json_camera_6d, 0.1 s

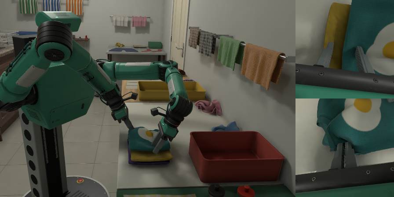R -76 140 1148, 44 83 35, 9 35 -93, 4. L 32 203 1034, -49 83 26, -9 -34 93, 46. Base. Camera 610, 3 -94 -34
{"right": {"position": [-0.076, 0.140, 1.148], "rotation": [0.894, -0.442, -0.076, 0.094, 0.350, -0.932], "gripper": 0.004}, "left": {"position": [0.032, 0.203, 1.034], "rotation": [-0.867, -0.434, -0.245, -0.092, -0.343, 0.935], "gripper": 0.046}, "base": [0.000, 0.000, 0.000]}

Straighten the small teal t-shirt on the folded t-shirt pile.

{"right": {"position": [-0.075, 0.141, 1.147], "rotation": [0.894, -0.442, -0.076, 0.094, 0.350, -0.932], "gripper": 0.007}, "left": {"position": [0.032, 0.207, 1.028], "rotation": [-0.867, -0.434, -0.244, -0.093, -0.340, 0.936], "gripper": 0.046}, "base": [0.000, 0.000, 0.000]}
